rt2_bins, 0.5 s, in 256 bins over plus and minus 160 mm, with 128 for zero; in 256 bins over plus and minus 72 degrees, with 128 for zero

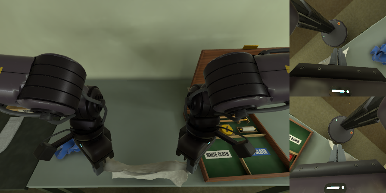R 259 -129 286, -32 0 -95, -64 73 22, 2. L 254 128 286, -32 0 -95, 65 73 -21, 3. Base. Head 0 46. Camera 136 0 690, 70 0 -72, 0 -100 0

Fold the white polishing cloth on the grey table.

0 109 133 157 127 140 126 255 112 126 157 127 139 126 253 128 128 128 128 128
